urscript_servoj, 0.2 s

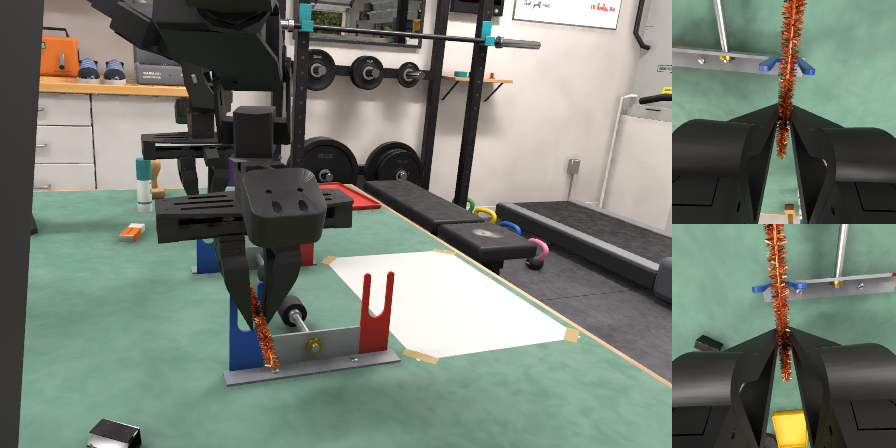R joints 59 17 96 -2 66 163, 283 -110 77, 4 -1 -100, 97 -22 4, 9. L joints 43 12 104 -4 65 124, 350 215 76, 3 5 -100, -98 19 -2, 8. Camera 102 -499 291, 52 80 -29, 85 -53 6
servoj([1.0352, 0.2967, 1.6726, -0.0419, 1.1590, 2.8436]) # right
rq_move(222) # right
servoj([0.7505, 0.2009, 1.8212, -0.0646, 1.1306, 2.1614]) # left
rq_move(224) # left

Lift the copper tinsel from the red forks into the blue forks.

servoj([1.0352, 0.3285, 1.7055, -0.0420, 1.0947, 2.8443]) # right
rq_move(239) # right
servoj([0.7513, 0.2336, 1.8549, -0.0656, 1.0646, 2.1638]) # left
rq_move(242) # left
